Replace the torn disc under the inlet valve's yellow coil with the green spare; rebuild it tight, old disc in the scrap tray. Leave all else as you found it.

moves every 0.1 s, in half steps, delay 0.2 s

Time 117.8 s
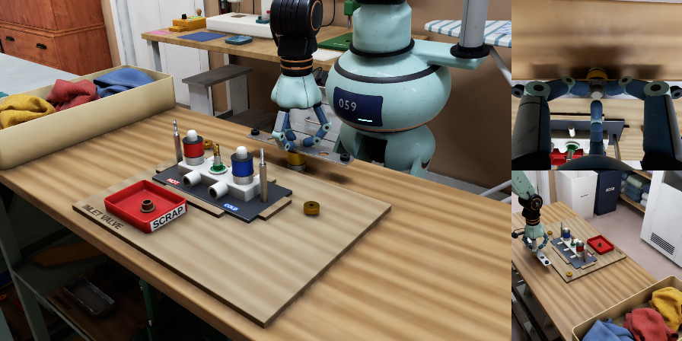C528 R517596455500600500538500408024t500480632i518510633m482510632e540461496

hold
Rt500505500i495498500
Rt500501500i496498500m504498500
Rt500499500i501500500m504498500
Rt500498500i501500500
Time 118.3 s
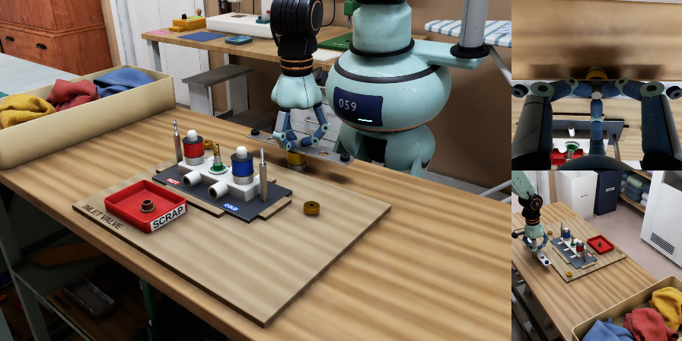C528 R517596455500600500538500408015t500485633i513508633m486508632e540461496

Rt500503498i495497497m503498498
Rt500504498m504498497
Ri494497497
hold
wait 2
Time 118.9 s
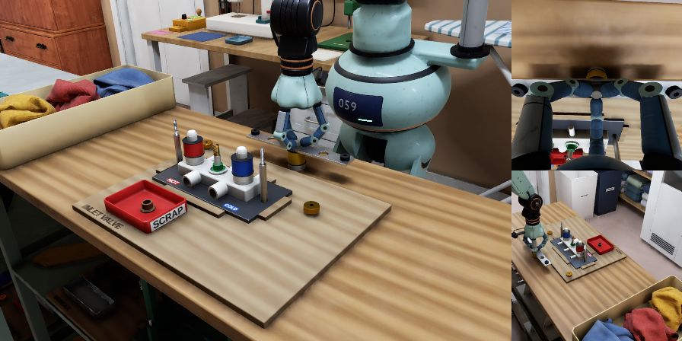C528 R517596455500600500538500408013t500485632i513507632m488506632e540461496

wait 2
R500484500499500499500
R496466499
R485448492t500503498
R472436480t500504498i494496496m505498497
R456436468500502500500t500505497m505498496
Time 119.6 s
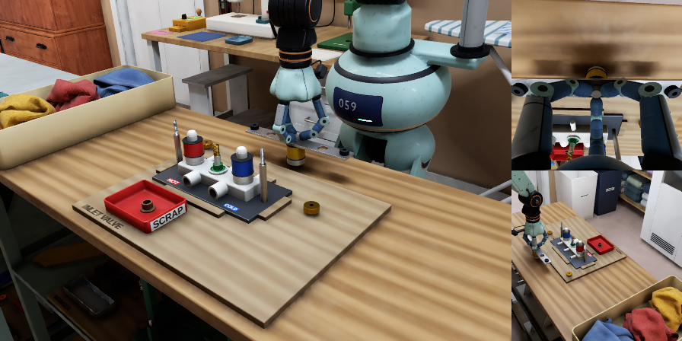C528 R516590454500600500538499408013t500485632i512507633m488506632e542458500

R443444462i493496495m506497496
R434452457t500506496i492495494m507497495
R431458454i491495494m507496495
R430460453i490494493m508496494
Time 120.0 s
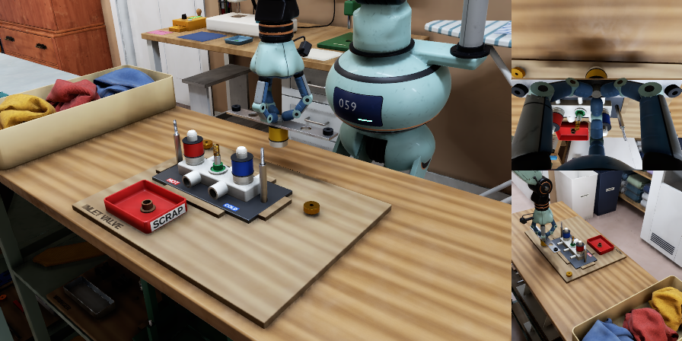C528 R507579448500600500537499407012t500485633i512507633m488506632e541456502

R430462453500502500500t500507495i490494492
R430464453t500508495i489493492m509495493
R431466451
R435478455499502501500t500509494i488493490m511494492
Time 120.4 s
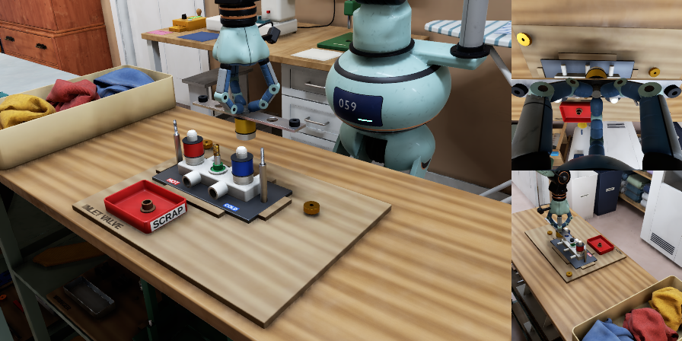C528 R489569436501600500537500407012t500485633i512507633m488506632e534464497

R441492461
R459510474t500510493i486492489m512494491
R478520486
R494516495t500511492i485491488m513493490
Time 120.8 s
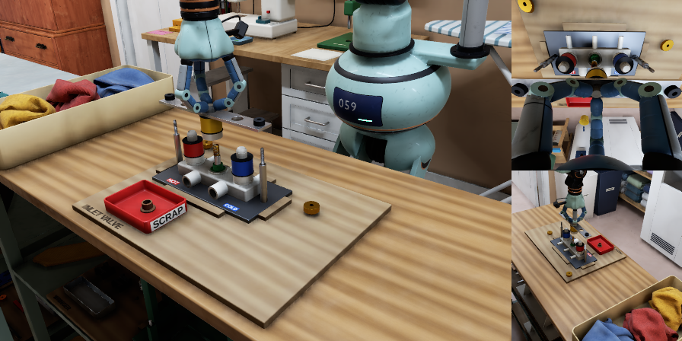C528 R477567428501600500536500407012t500485633i512507633m488506632e528473492

hold
R500500500t500512491i484490486m514492488
hold
R503500503t500513491i483490485m516492488
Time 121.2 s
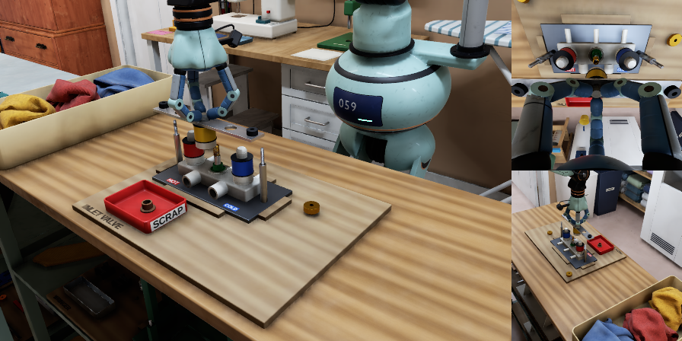C528 R476569427500600499536499407012t500485633i512507633m488506632e527475491

R515502519t500513490i482489484m516491487
R526504531501498501500
R518508525503498500500t500514489i481488483m517490486
R506514508
R500516500t500515488i480488481m518490484
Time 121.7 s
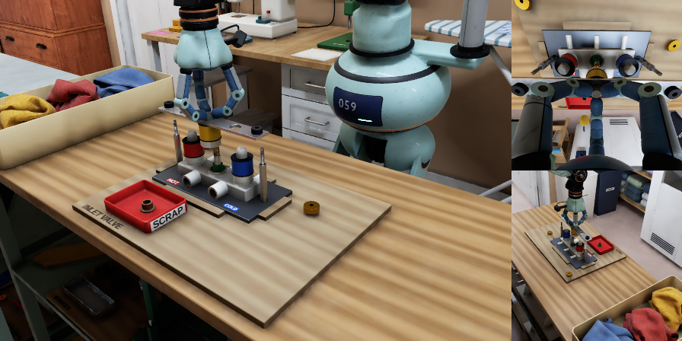C528 R480570431500600500537500407012t500485633i512507633m488506632e529471493

R500512500
hold
hold
hold
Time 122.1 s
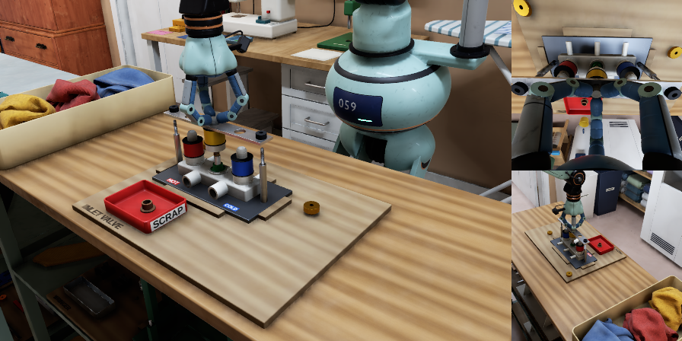C528 R480573432500600501537501407012t500485633i512508633m488506632e528472492

hold
hold
R500500500499498499500
R500504500
R500508500500498500500
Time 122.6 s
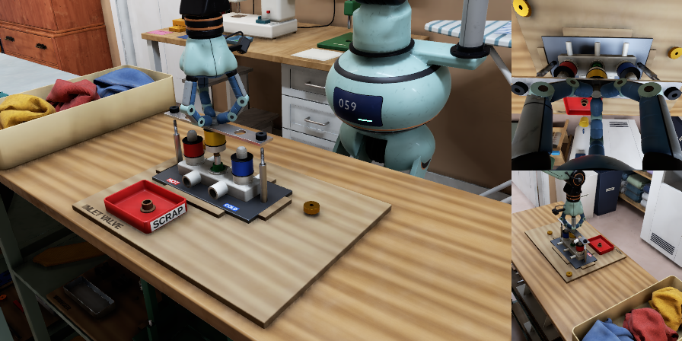C528 R480573432501600500537500407012t500485633i512508633m488506632e528472492

R500508500
R500504497
hold
R500500500
